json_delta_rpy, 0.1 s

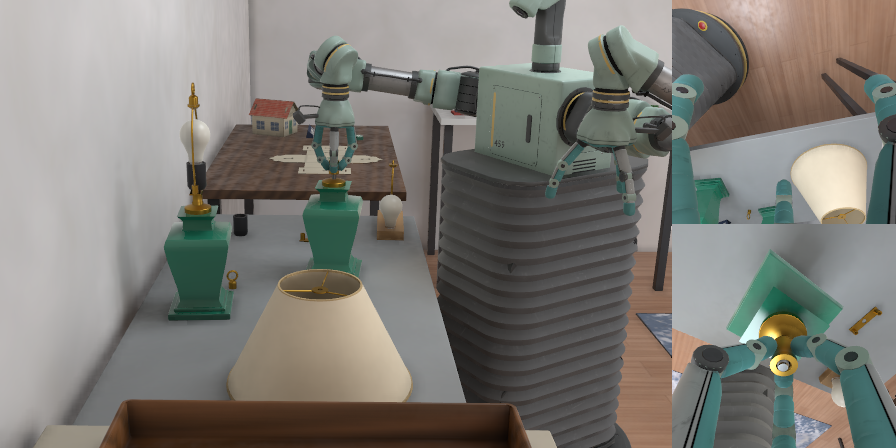R 466 -176 978, 1 -2 -100, -51 -86 1, 16, tips 0 -16 146, 13 8 146, -14 8 146. L 289 438 1037, 0 0 -100, 22 97 0, 142, tips 0 82 147, 71 -41 147, -71 -41 147. Base. Camera 1379 1426 1421, -47 -83 -30, -87 50 1

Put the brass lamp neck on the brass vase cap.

{"right": {"position": {"x": -0.1, "y": 0.5, "z": -2.3}, "grip": 0.01}}
